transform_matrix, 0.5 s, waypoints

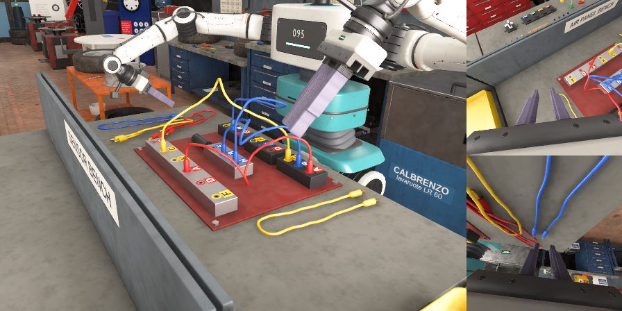R 356 -469 943, -78 -1 -63, 1 -100 0, 28. L 482 384 1133, 51 -23 -83, -41 -91 0, 30. Base. Camera 890 839 1342, -49 -77 -41, -85 53 1
right matrix: 0.629 0.007 -0.778 0.356 0.004 -1.000 -0.006 -0.469 -0.778 0.001 -0.629 0.943; gripper: 0.028
left matrix: 0.751 -0.414 0.514 0.482 -0.343 -0.910 -0.232 0.384 0.564 -0.003 -0.826 1.133; gripper: 0.030
base: 0.000 0.000 0.000

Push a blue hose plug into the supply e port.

right matrix: 0.617 -0.093 -0.781 0.346 -0.055 -0.996 0.074 -0.468 -0.785 -0.003 -0.620 0.935
left matrix: 0.743 -0.426 0.516 0.482 -0.354 -0.905 -0.238 0.384 0.568 -0.006 -0.823 1.133
base: 0.001 0.000 0.000
